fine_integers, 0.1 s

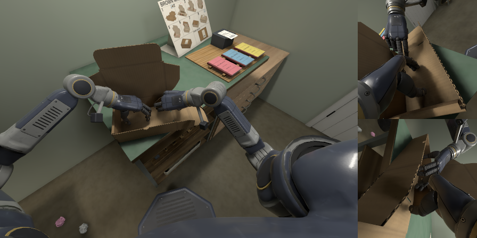R 491 -67 846, 62 11 -78, 0 99 14, 54, tips 15 12 124, 24 81 126, 7 81 125, -10 40 66, -22 39 60. L 457 69 837, 1 -1 -100, -10 100 -1, 62, tips 15 -8 124, 24 -85 126, 6 -85 125, -10 -40 66, -21 -39 60. Base. Head -14 54. Camera 100 -18 1298, 56 -14 -81, -25 -97 0
49103,-6685,84598,654,24701,1773,5371,1515,1238,12426,2386,8106,12560,652,8111,12464,-989,4041,6619,-2163,3882,5977,45722,6870,83723,-1560,31316,-107,6238,1511,-771,12444,2368,-8511,12581,639,-8505,12531,-980,-4024,6606,-2119,-3903,5979,0,0,0,-2508,9496

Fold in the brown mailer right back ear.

48564,-7144,84866,661,25002,1891,5431,1460,1188,12452,2420,8199,12582,652,8281,12563,-1069,4044,6625,-2143,3883,5986,45648,7007,82243,-1494,31387,-10,6223,1489,-1001,12483,2430,-8643,12516,625,-8783,12677,-986,-3988,6608,-2050,-3908,5985,5,-2,-1,-2485,9493
